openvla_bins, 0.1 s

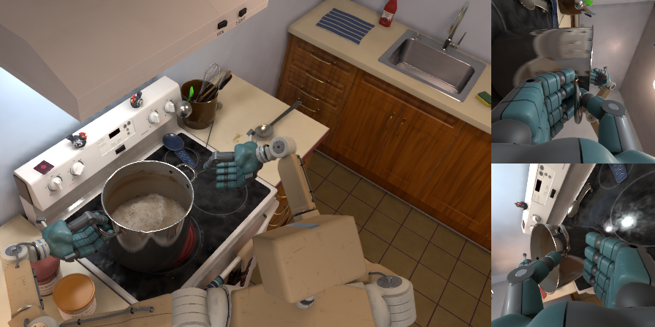R -101 24 1643, -84 29 46, 54 44 72, 46, tips 0 -38 180, 43 34 183, 14 34 183, -14 34 183, -43 34 183. L -462 194 1495, 71 -30 64, 25 -74 -62, 0, tips 0 14 178, 43 -7 182, 14 -7 182, -14 -7 182, -43 -7 182. Camera 1524, 14 -67 -73

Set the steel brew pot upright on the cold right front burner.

128 128 128 128 128 128 75 128 128 128 128 128 128 128 128 128 128 128 128 128 128 128 125 125 130 127 130 131 0 128 128 128 128 128 128 128 128 128 128 128 128 128 128 128
